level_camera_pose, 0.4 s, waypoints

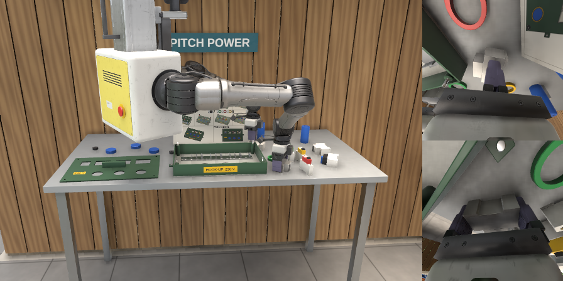R 301 595 1392, 0 100 0, 45 0 89, 80. L 206 555 1644, 0 100 0, 44 0 90, 0. Base. Camera 614, 0 33 94, 100 0 0
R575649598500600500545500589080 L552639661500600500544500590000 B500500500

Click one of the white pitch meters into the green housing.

R575638598500600500545500589070
